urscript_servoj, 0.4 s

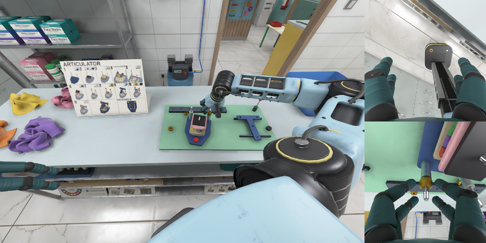R joints 57 91 -68 120 -114 70 154, 439 -425 105, 31 -17 -93, 49 87 1, 32, tips 19 -24 131, 19 24 131, -19 21 130, -19 -21 130. L joints 125 65 -100 128 -66 98 -27, 350 216 275, 0 0 -100, 0 -100 0, 112, tips 19 66 131, 19 -66 131, -19 -66 131, -19 66 131. Torso joints 738. Base. Head -33 50. Camera 117 -43 575, 54 -35 -76, -55 -84 0
servoj([0.9997, 1.5880, -1.1849, 2.0996, -1.9899, 1.2262, 2.6947]) # right
rq_move(182) # right
set_thumb([0.019, -0.024, 0.131]) # right
set_index([0.019, 0.024, 0.131]) # right
set_middle([-0.019, 0.021, 0.130]) # right
set_ring([-0.019, -0.021, 0.130]) # right
servoj([2.1741, 1.1329, -1.7511, 2.2281, -1.1442, 1.7070, -0.4682]) # left
rq_move(0) # left
set_thumb([0.019, 0.066, 0.131]) # left
set_index([0.019, -0.066, 0.131]) # left
set_middle([-0.019, -0.066, 0.131]) # left
set_ring([-0.019, 0.066, 0.131]) # left
set_torso([0.738])
set_base([0.000, 0.000, 0.0000])
set_head([-0.5803, 0.8677])

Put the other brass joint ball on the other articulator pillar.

servoj([1.0246, 1.5978, -1.1530, 2.1085, -1.9521, 1.2691, 2.6750]) # right
rq_move(183) # right
set_thumb([0.019, -0.025, 0.131]) # right
set_middle([-0.019, 0.023, 0.131]) # right
set_ring([-0.019, -0.023, 0.131]) # right
